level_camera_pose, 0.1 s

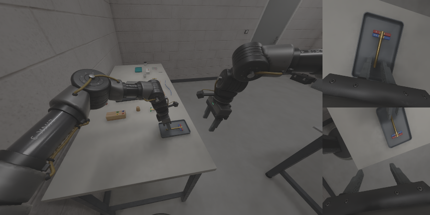R 222 368 352, -12 99 0, -1 0 100, 72. L 47 512 459, 29 96 5, 19 0 -98, 26. Base. Camera 1375, 0 62 78, 100 0 0
R555592338488599500499500600072 L512628365529596505519500402026 B500500500

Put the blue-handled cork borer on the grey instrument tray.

L512616364529596505519499402026
